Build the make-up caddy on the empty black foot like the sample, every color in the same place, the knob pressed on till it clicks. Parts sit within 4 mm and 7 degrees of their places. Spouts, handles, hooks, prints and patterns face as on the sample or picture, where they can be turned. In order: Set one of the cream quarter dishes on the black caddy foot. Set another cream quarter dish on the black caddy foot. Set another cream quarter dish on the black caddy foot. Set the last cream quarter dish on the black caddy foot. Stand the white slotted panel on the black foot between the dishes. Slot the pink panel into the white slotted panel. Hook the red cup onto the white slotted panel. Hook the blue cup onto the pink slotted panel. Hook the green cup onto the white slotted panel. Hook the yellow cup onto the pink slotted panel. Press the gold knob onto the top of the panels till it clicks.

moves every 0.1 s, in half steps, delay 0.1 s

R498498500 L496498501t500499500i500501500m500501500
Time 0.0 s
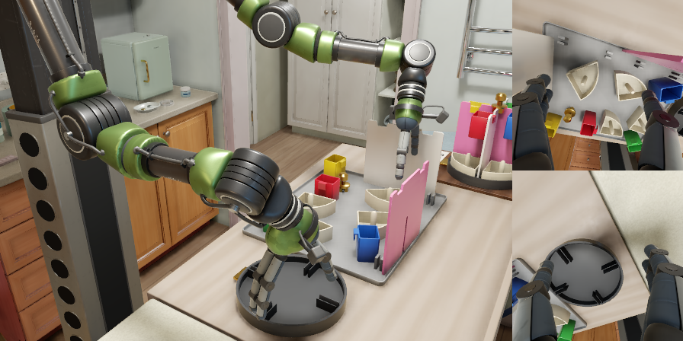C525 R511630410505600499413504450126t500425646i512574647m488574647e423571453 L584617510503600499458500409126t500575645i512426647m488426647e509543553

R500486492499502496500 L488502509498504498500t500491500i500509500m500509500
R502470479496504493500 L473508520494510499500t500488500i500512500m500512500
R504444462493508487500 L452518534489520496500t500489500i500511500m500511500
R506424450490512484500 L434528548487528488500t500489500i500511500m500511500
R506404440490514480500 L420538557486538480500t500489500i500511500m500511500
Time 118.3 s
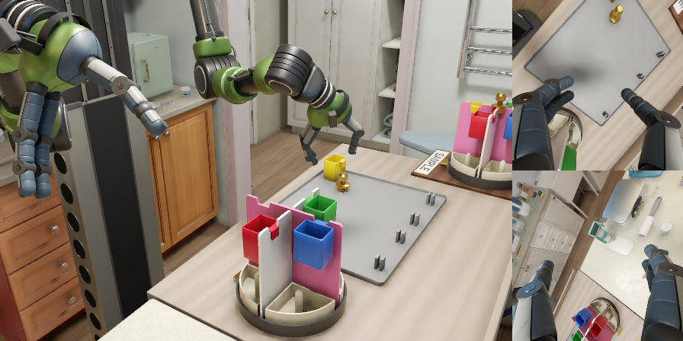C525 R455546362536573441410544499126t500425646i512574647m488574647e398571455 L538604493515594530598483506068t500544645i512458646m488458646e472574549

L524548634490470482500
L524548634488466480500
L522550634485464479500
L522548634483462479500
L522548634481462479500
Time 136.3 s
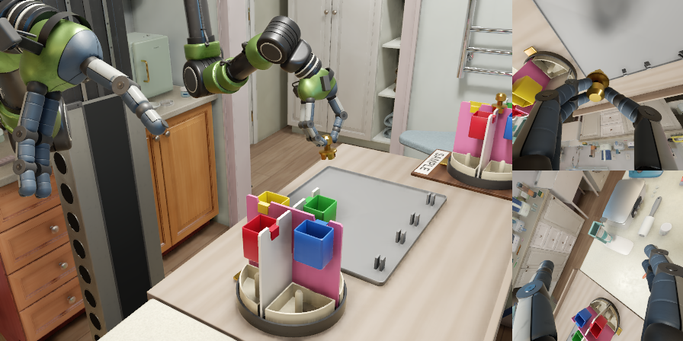C525 R456546362536573441410544499126t500425646i512574647m488574647e398571455 L534595493517594470590497543015t500516644i512484646m488483646e463578567

L450462376503514504500
L449470374503512505500
L449480372506512507500
L449488370506510507500
L449496370508510509500
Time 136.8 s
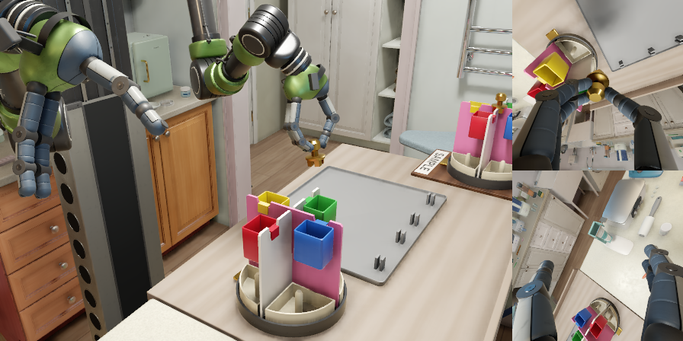C525 R456546362536573441410544499126t500425646i512574647m488574647e398571455 L525588470513595470594498535015t500516644i512484646m488483646e469574548

L449502374508510509500t500478490i500520492m500520491
L453508379510510508500t500475488i500522490m500522490
L461516398509512506500t500473486i500524489m500524488
L470524426509512504500
L481524457
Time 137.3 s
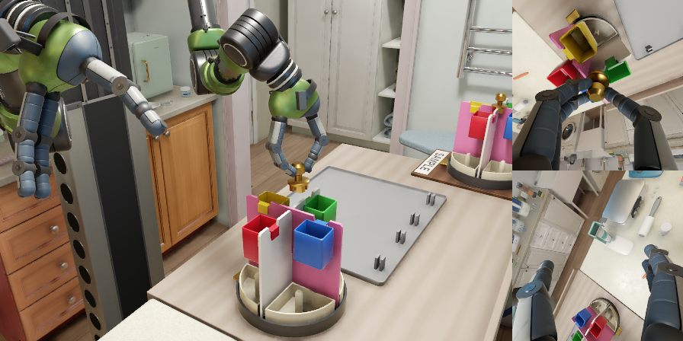C525 R455546362536573441410544499126t500425646i512574647m488574647e398571455 L514589441506597477596501528015t500516644i512484646m488484646e471565528

L490516482502506502500m500524489
L497506495500502502500t500478490i500520491m500520491
Lt500482492i500517493m500517493
hold
Lt500481492
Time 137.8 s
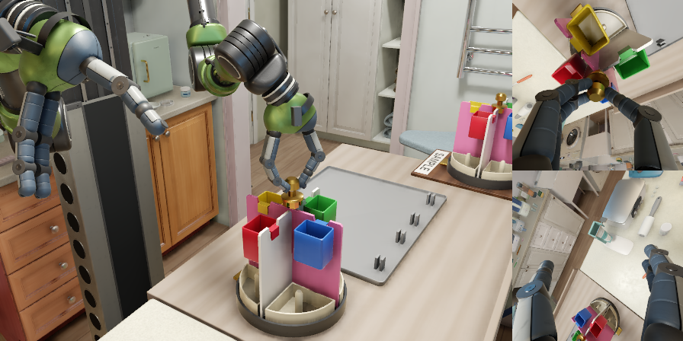C525 R455546362536573441410544499126t500425646i512574647m488574647e398571455 L512592436503598479597502524015t500516644i512484646m488484646e471562523

hold
L499498504501500504500
L499500506503500505500
L501504506503500505500
L501508504
L501510504500500502500
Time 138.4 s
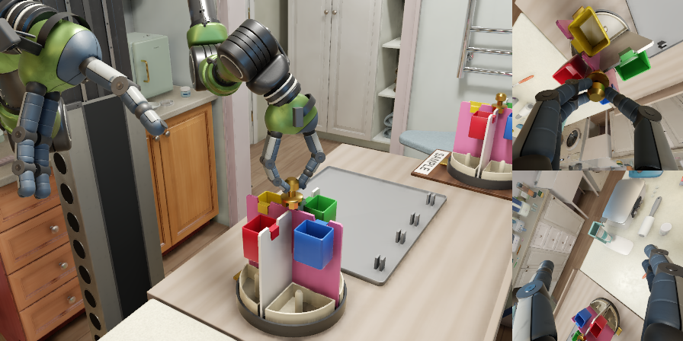C525 R455546362536573441410544499126t500425646i512574647m488574647e398571455 L512593436501598481597504524015t500517644i512484646m488484646e472561523

L498510502
L499512504
L499512504
L499512504
L501510504
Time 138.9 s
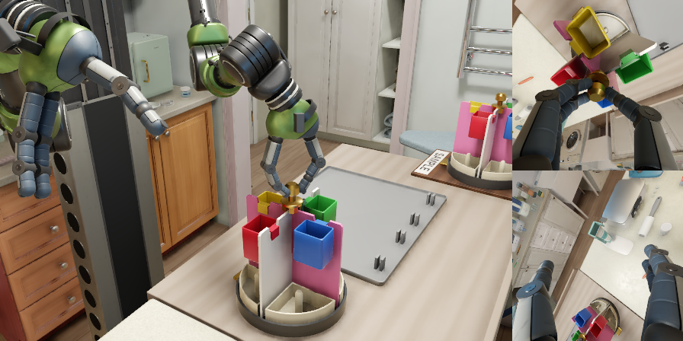C525 R455546362536573441410544499126t500425646i512574647m488574647e398571455 L512595436500598481597505524015t500517644i512484646m488484646e472562523

hold
hold
hold
L498498502
hold
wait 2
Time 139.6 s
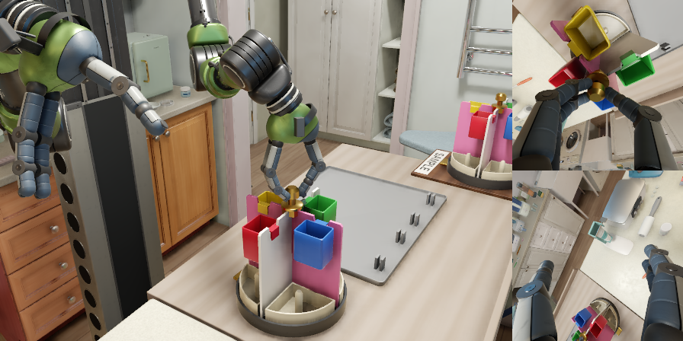C525 R455546362536573441410544499126t500425646i512574647m488574647e398571455 L512597436500598481597505524015t500517644i512484646m488484646e472562523

hold
L501498504
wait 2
L501500504
L499504504
L499508504
L499510504
L499512504
L499516504t500480492i500519493m500519492
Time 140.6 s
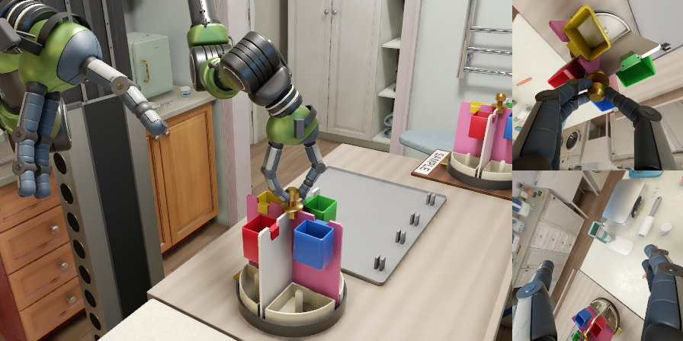C525 R455546362536573441410544499126t500425646i512574647m488574647e398571455 L512598436500598481597505524015t500516644i512484646m488484646e472562524

L501520504t500477490i500521491m500521490
L501522504t500475488i500523490m500523489
L501526504t500473487i500524489m500524488
Lt500472485m500522490
L501526504
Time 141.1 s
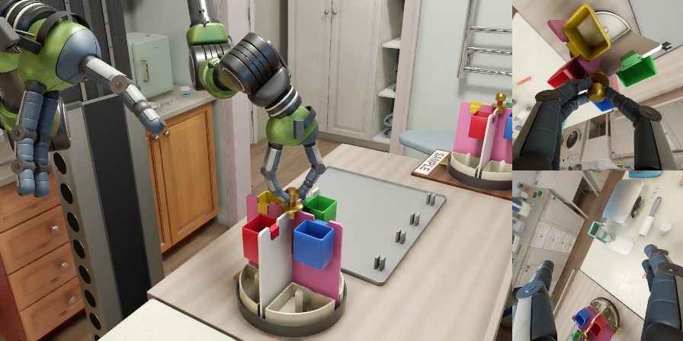C525 R455546362536573441410544499126t500425646i512574647m488574647e398571455 L512598436501598480597504524015t500516644i512484646m488484646e472562524

hold
L499526506
hold
hold
L499528506
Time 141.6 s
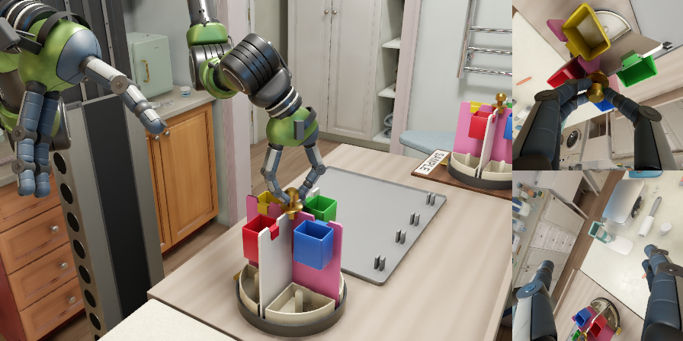C525 R455546362536573441410544499126t500425646i512574647m488574647e398571455 L512598436500598480597505524014t500515643i512484646m488483646e472562524

L499532506
L499536506
L499538506
L499540506
L499542506
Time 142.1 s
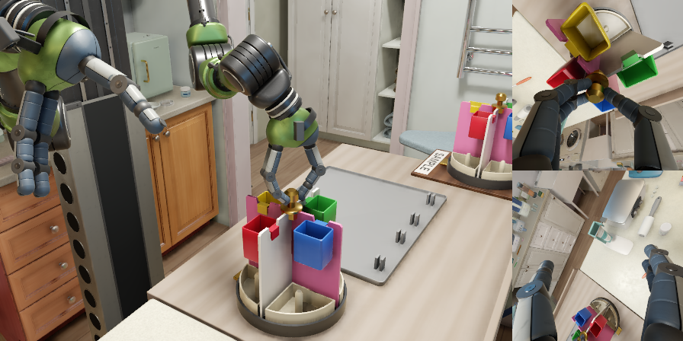C525 R455546362536572441410544499126t500425646i512574647m488574647e398571455 L512599435500598479597505524014t500515643i512483645m488483645e472562524

hold
L500542508
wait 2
L500534508
L500528508
L499520506
L499512506
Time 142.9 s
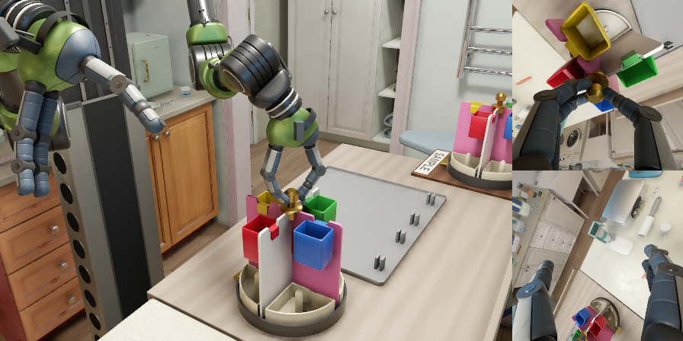C525 R455546362536573441410544499126t500425646i512574647m488574647e398571455 L512599436500598479597505524014t500515643i512483645m488483645e472562524

L499506506
L499498506
L499496506
L499492506
hold
